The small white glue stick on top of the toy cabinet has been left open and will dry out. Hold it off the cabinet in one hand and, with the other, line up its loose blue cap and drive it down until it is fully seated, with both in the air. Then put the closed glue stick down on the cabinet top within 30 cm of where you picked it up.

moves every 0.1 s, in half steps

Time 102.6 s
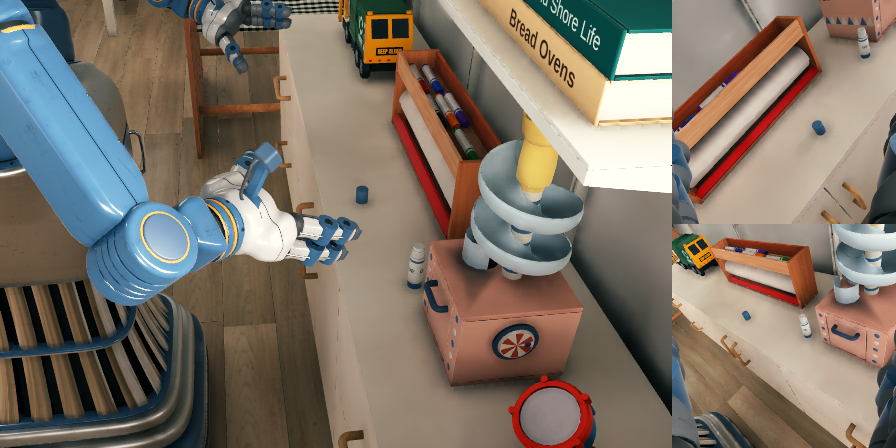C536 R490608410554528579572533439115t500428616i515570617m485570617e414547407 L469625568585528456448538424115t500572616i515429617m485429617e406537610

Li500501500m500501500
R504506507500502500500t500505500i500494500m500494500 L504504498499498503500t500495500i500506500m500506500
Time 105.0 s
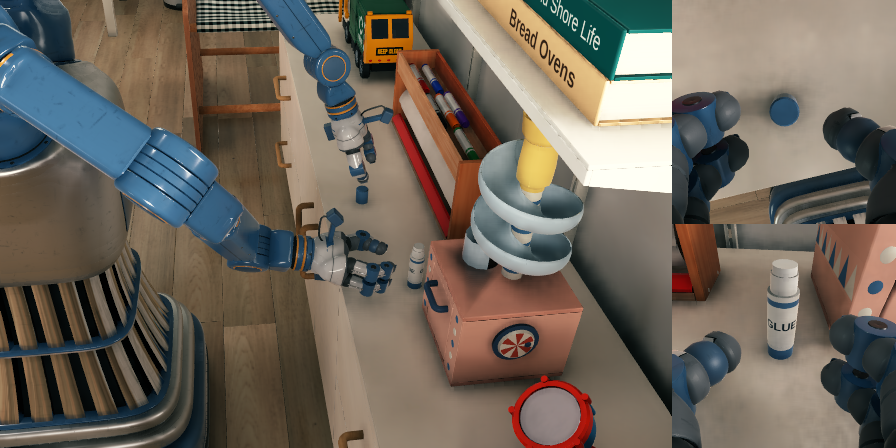C536 R523688481598517507508500400048t500464616i515534617m485534617e451616433 L519680546533594497493500400044t500534616i515467617m485467617e449570544

R502506508
L500500500
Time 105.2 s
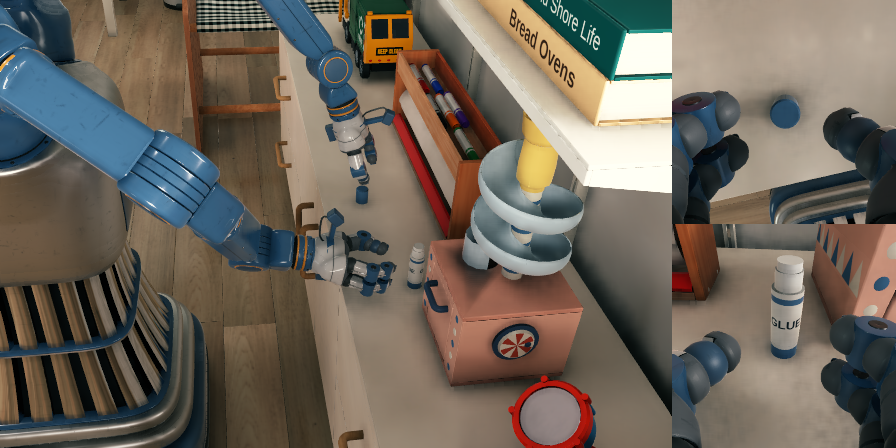C536 R523688482598517507507500400048t500464616i515534617m485534617e451618434 L519680546533595498493500400045t500534616i515467617m485467617e449571543

L500500500500500500500
R500498500 L500500500
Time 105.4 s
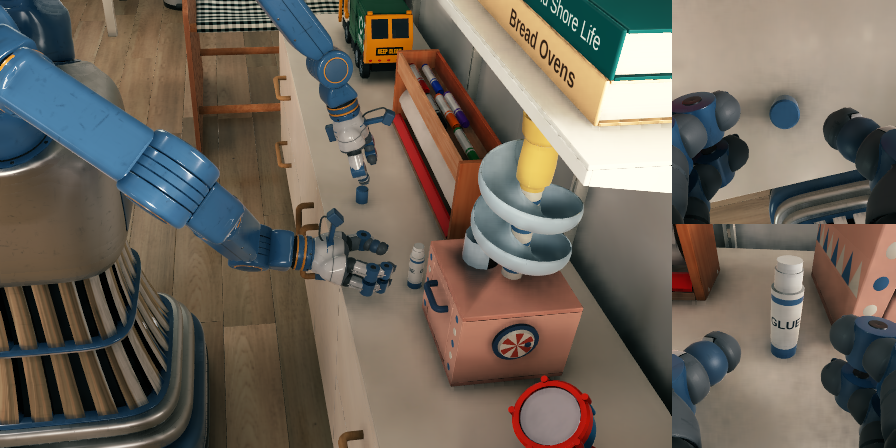C536 R523688482598517507507500400048t500464616i515534617m485534617e451618434 L519680546533595498493500400045t500534616i515467617m485467617e449571543

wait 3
R500498500
hold
hold
L500500500
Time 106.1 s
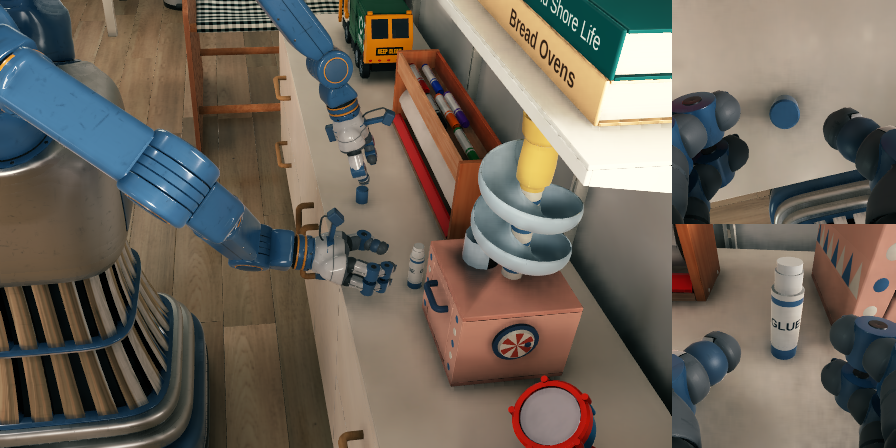C536 R523688482598517507507500400048t500464616i515534617m485534617e451618434 L519680546532595498493500400045t500534616i515467617m485467617e449571543

L500510500t500495500i500505500m500505500
L497522499
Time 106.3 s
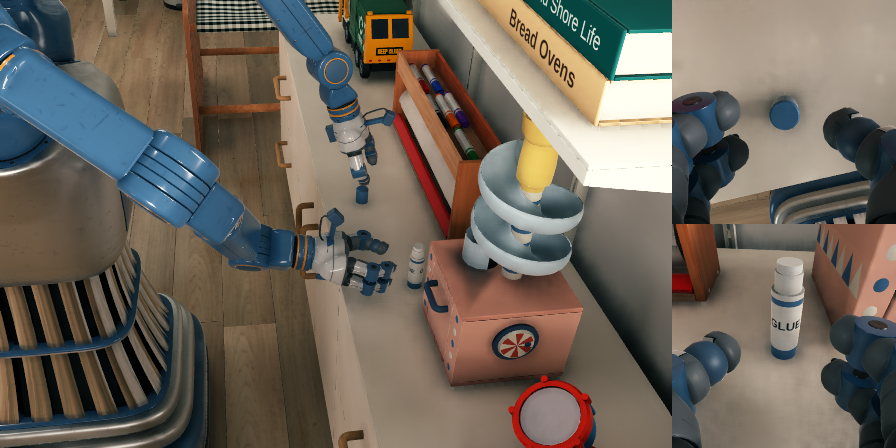C536 R523688482598517507507500400048t500464616i515534617m485534617e451618434 L519681546533595498493500400044t500534616i515467617m485467617e449572543

L497530499t500495500
L500534500500498500500t500498500
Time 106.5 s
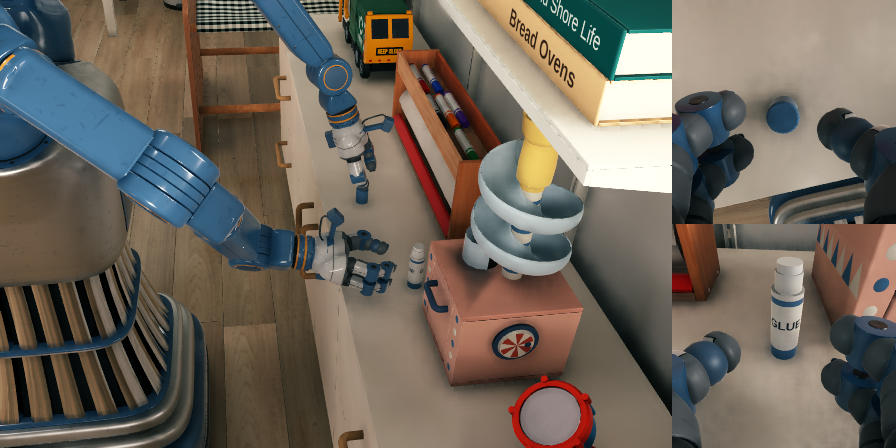C536 R523688482598517507507500400048t500464616i515534617m485534617e451618434 L519684546532595498493500400037t500530616i515471617m485471617e450575543

L500536500t500497499i500502499m500502499
L499534498t500498500i500502500m500502500
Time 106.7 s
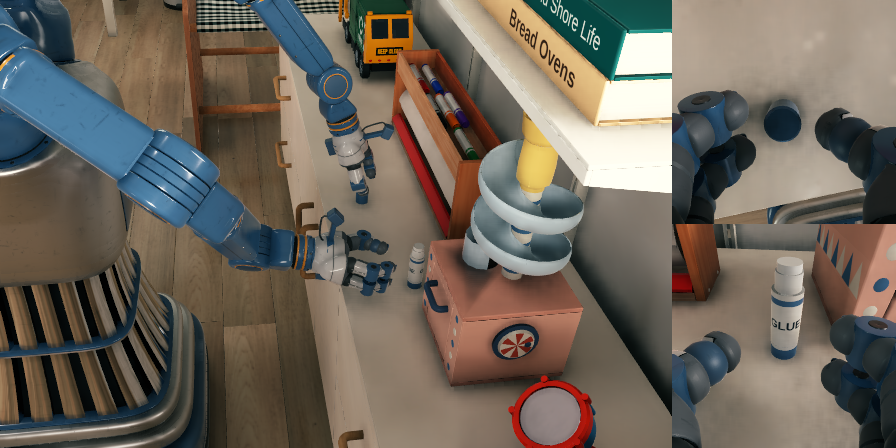C536 R523688482598517507507500400048t500464616i515534617m485534617e451618434 L519687546532595498493500400035t500529616i515471617m485471617e451579543

L499530498i500501500m500501500
L497526499t500496498i500503499m500503499
